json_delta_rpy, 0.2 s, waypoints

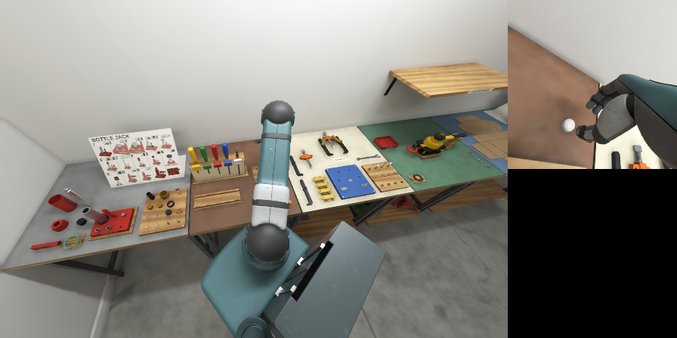R 465 -508 87, -1 1 -100, 61 -80 -1, 34, tips 15 22 124, 21 71 125, 4 71 125. Base. Head -46 52. Camera -8 118 866, 43 -44 -79, -72 -70 0

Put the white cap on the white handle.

{"arm": {"position": {"x": -2.4, "y": -4.0, "z": -31.3}, "rotation": {"roll": -0.3, "pitch": -0.3, "yaw": -0.4}, "thumb": {"thumb_x": -0.1, "thumb_y": -0.1, "thumb_z": 0.0}, "index": {"index_x": 0.0, "index_y": -0.1, "index_z": 0.0}, "middle": {"middle_x": 0.3, "middle_y": 0.2, "middle_z": -0.1}}, "base": {"forward": 0.1, "left": 0.0, "turn_left": 0.0}, "head": {"pan": 0.1, "tilt": 0.0}}
